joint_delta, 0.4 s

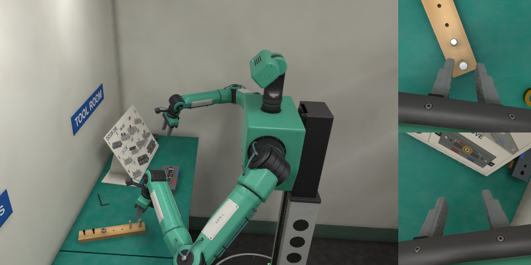R joints 36 74 -41 113 -122 81 0, 549 -484 154, 33 -16 -93, 50 -80 32, 48. L joints 43 37 -57 116 -140 91 49, 557 142 91, 36 -8 -93, -22 -98 0, 29. Torso joints 673. Base. Camera 247 1253 1071, 6 -88 -46, -100 -8 3

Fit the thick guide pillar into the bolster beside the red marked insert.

L493500495494491489497500 B500500500
